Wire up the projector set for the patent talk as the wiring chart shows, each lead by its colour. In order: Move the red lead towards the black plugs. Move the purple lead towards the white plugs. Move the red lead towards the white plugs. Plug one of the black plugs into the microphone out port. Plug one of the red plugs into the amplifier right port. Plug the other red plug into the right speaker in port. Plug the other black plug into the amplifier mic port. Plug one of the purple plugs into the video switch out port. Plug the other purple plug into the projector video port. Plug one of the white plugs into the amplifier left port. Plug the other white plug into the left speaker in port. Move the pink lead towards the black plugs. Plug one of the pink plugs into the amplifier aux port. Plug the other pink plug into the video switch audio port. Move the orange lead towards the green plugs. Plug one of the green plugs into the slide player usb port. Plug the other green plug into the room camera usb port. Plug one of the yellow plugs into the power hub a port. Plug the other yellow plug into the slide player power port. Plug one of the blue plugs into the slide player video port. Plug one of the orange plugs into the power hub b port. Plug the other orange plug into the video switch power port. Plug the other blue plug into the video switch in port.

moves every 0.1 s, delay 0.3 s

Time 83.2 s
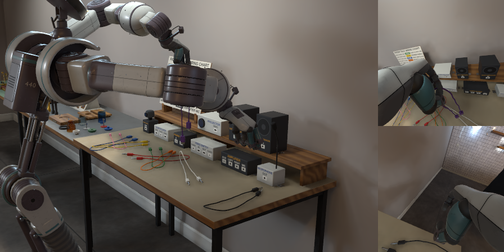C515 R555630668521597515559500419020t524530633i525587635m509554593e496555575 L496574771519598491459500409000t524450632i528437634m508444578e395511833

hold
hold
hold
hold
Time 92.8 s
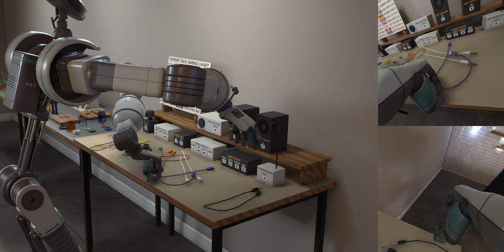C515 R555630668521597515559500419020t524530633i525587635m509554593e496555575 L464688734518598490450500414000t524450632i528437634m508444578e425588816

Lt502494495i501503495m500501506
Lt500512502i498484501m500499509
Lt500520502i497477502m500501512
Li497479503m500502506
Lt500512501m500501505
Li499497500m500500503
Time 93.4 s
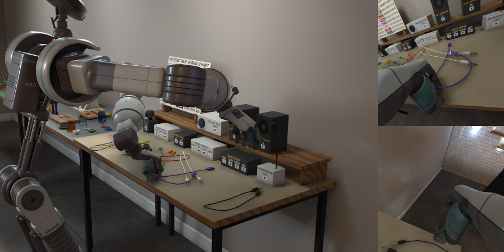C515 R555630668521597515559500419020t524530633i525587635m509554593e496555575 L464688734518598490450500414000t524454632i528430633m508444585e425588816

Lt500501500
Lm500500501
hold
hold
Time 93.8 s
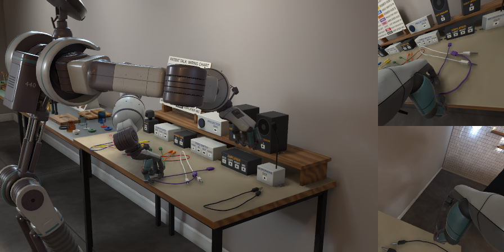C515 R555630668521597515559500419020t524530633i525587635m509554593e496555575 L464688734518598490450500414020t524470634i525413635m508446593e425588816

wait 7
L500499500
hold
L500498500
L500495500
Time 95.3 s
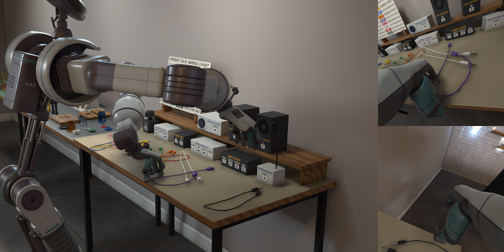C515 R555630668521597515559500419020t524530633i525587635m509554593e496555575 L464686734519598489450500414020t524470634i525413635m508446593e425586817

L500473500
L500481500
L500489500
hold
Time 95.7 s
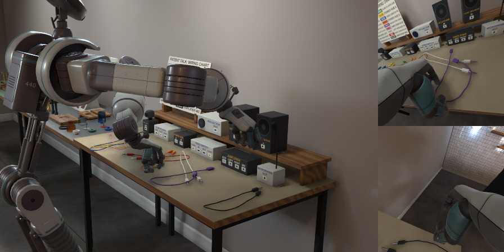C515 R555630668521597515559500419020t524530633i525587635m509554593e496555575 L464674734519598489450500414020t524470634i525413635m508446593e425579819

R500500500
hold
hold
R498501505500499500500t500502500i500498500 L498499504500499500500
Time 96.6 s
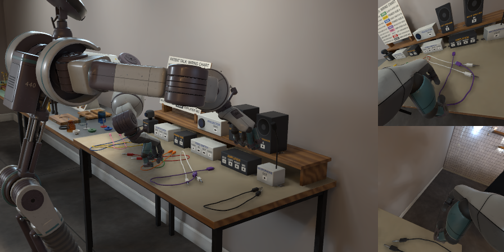C515 R554631672521597516561500420015t524533633i526583636m509554593e499555578 L463670738519598490453500412020t524470634i525413635m508446593e422576823

R479517554500489501500t500502500i500498500e525500542 L477484555500487500500
R479517554500488500500t500503500e523502542 L476485555500487500500
R480516554500488500500t500500499i500497499m500500499e522502545 L477484555500487500500
R479516554500488501500t501505497i501493497m500500497e520503546 L477484554500487499500
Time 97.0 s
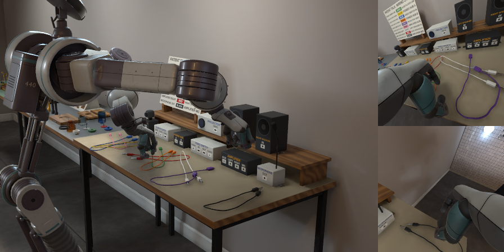C515 R547637691518597517571500429010t524536633i526579636m509554593e508554592 L455664757521598493467500406020t524470634i525413635m508446593e407570836

R479518554500489501500t500501500i500501500m499500500e519504548 L477485554500487500500
R480516554500489500500i500503501m500500501e516506548 L477484555500487500500
R480517553500489500500e514506549 L477484555501487500500
R479517553500488501500 L477485555501487499500
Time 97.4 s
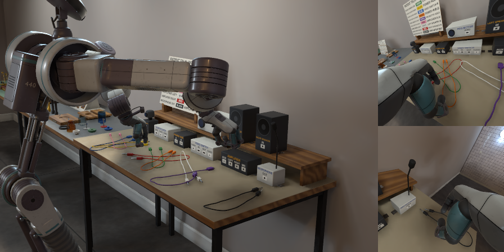C515 R538644712514597519581500442004t525539632i527574634m509554591e516555611 L446658779522597496484499401020t524470634i525413635m508446593e384563848

R479517553500488501500 L477485554501487500500
R480515554500489500500 L477483555500487500500
R479516554500489500500e505508551 L477484554500487500500e440486505
R479517554500489500500e503508551 L477484555501487499500e442488501
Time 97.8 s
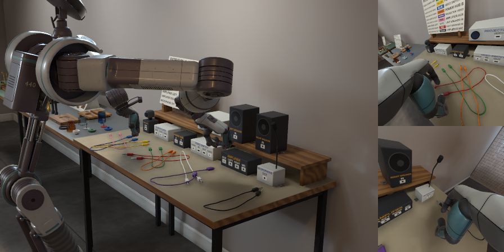C515 R530651734510597520589500455008t524538633i527579635m509554593e521558631 L436652802523597500502500400020t524470634i525413635m508446593e359556855

R480517553500488500500e501509549 L478484555501487499500e445491499
R480517553500488500500e499511548 L477484554501487500500e446495496
R479517553500488500500e496511547 L478485554501487500500e450497495
R480515554501489500500e494510547 L478483554501487499500e454498492
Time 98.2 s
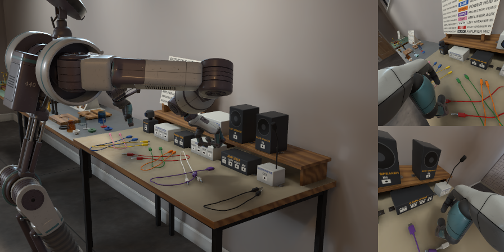C515 R522657755507598521595500470008t524538633i527579635m509554593e523562652 L427645824524597504520500402020t524470634i525413635m508446593e334551856

R479516553500489500500 L477485555501487499500e459499491
R479518553500489500500 L477485555500487500500
R480516554500488500500 L478484555501487500500
R480517554500488500500 L478484553501487500500
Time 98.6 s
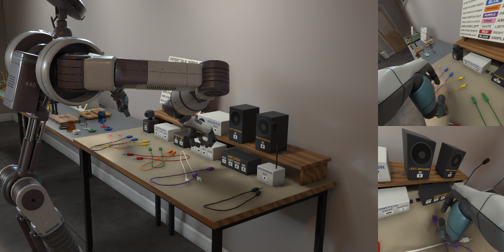C515 R514664777503598521599500485008t524538633i527579635m509554593e521566671 L418639846523597509537499407020t524470634i525413635m508446593e315550853

R480518553500489500500 L481486547501488500500
R481519551500490500500 L484489539501490500500
R485522542501492500500 L489492527501493500500
R489526531501494500500 L493496517501496500500
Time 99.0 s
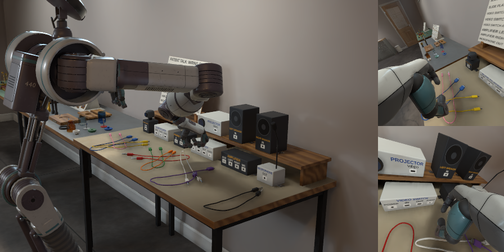C515 R505671799500598520600500501008t524538633i527579635m509554593e515571690 L409633867522597513553499415020t524470634i525413635m508446593e303552850

R495523517 L497497507e497498499
R499517507 Le501495500
R501508501
hold
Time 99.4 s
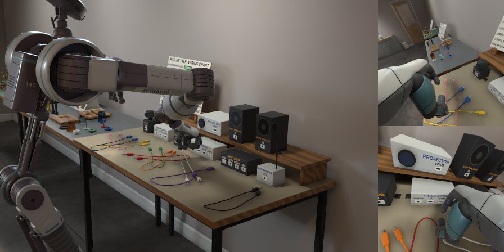C515 R500680813498598520600500510008t524538633i527579635m509554593e510578701 L406631875521597515558500419020t524470634i525413635m508446593e300552849

hold
hold
hold
hold
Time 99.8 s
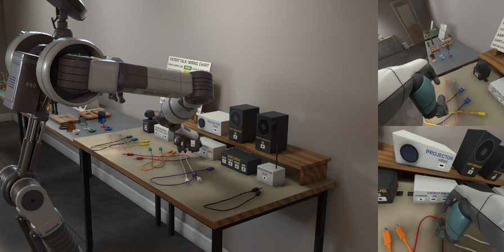C515 R500682813498598521600500510008t524538633i527579635m509554593e509579702 L406630875521597515558500419020t524470634i525413635m508446593e300551849

R501501501500498500500
R501502503500497500500
R502504507500494500500
R502505510500492500500
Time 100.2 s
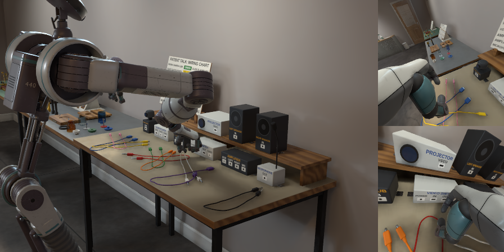C515 R500682813498598521599500510008t524538633i527579635m509554593e509579702 L406630875521597515558500419020t524470634i525413635m508446593e300551849

R503508512500490500500
R503511513500490500500
R502514509500493500500
R503514506500496500500
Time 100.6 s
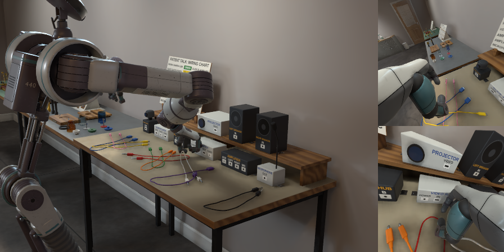C515 R501684817496598520598500520007t524538633i527578635m509554593e509580702 L406630875521597515558500419020t524470634i525413635m508446593e300551849

R504513504
R504510504i499504501
R505505503i499505501
Ri499506501
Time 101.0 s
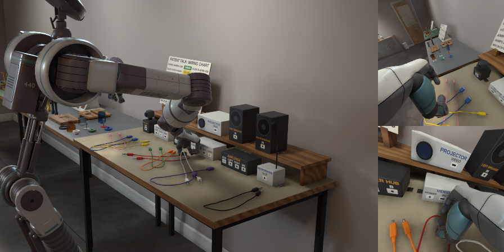C515 R500689818497598521596498526006t524538633i527575635m509554593e508583704 L406630875521597515558500419020t524470634i525413635m508446593e300551849

hold
R505502502498499503500i499507501
Ri499507501
Rt500504500i500498501
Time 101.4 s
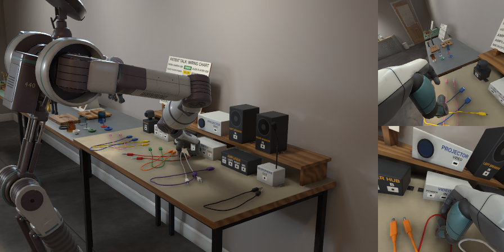C515 R500690818497598521596497526007t524538633i526576635m509554593e507583704 L406630875521597515558500419020t524470634i525413635m508446593e300551849

Rt500506500i501496501
Ri501495500
R504502502t500504500i501495500
Rt500503500i501495500
Ri501496500
Rt500503500i500497500
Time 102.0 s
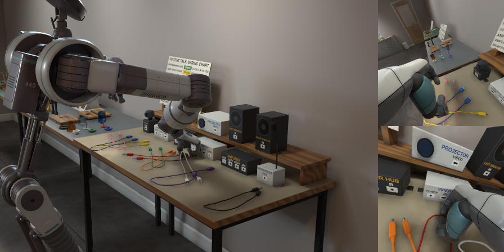C515 R501690819496598521596498526000t524544633i527570635m509554593e508583704 L406630875521597515558500419020t524470634i525413635m508446593e300551849

Rt500504500
Ri500499500
Rt500504500i501496499
Rt500504500
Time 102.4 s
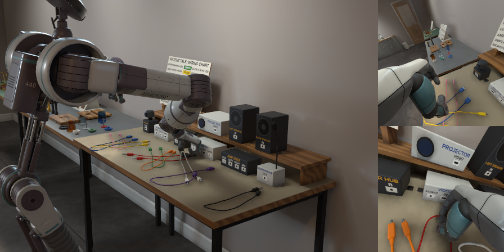C515 R501690819495598520596499527000t524547633i528565635m509554593e508583704 L406630875521597515558500419020t524470634i525413635m508446593e300551849

Rt500499500i500499500
Rt501510495i502490494m500500498
Rt503520488i504481487m500499496
Rt504528482i505475480
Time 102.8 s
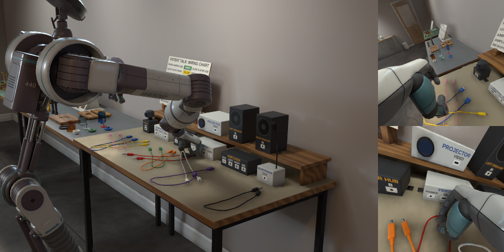C515 R501690819495598520596500527000t524548634i528565636m509554593e508583704 L406630875521597515558500419020t524470634i525413635m508446593e300551849

Rm500500496
Rm500500496
Ri506475480m500500496
R500500500m500500496
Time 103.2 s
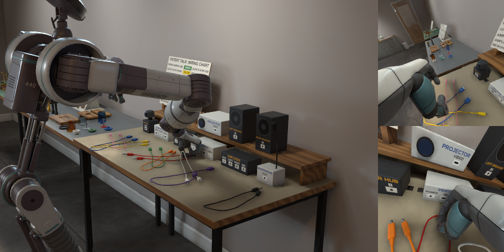C515 R501690819495598520596500527000t524549634i528565636m509554589e508583704 L406630875521597515558500419020t524470634i525413635m508446593e300551849

R499496500m500500496
R497488499m500500496
R494478498500501500500t504524484i505477482m500500496e503484499
R491469497500502500500t504521487i505480485m500500496
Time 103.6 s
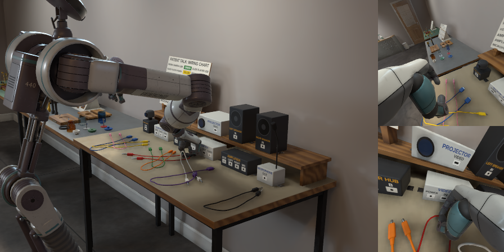C515 R501689819495598520596500527000t524549634i528565636m509554584e508583703 L406630875521597515558500419020t524470634i525413635m508446593e300551849

R488463496500502500500t503517490i504483489m500500496
R488460496500502500500t502515491i503485490m500501497
R488457496500502500500t503518489i504483488m500502499
R488455496499502501500t503521487i504480485
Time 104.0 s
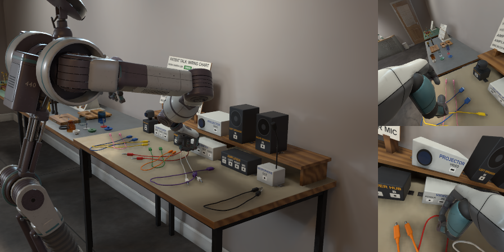C515 R498678818495598520597500525000t524549634i528565636m509554579e509575702 L406630875521597515558500419020t524470634i525413635m508446593e300550849

R487456495t504523485i505478483m500501501
R486457496t505525483i506476481
R485457495500498500500t505528481i506474479
R485457495500497500500
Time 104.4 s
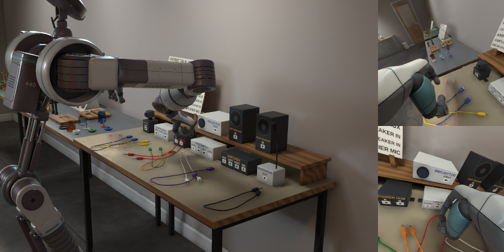C515 R493661816495598520597500523000t524549634i528565636m509556578e512565701 L406630875521597515558500419020t524470634i525413635m508446593e300550849

R485457495500497500500e502471495
R485458495499497500500
R484458495499497500500t505526482i506475480
R484458495499496501500i506474479
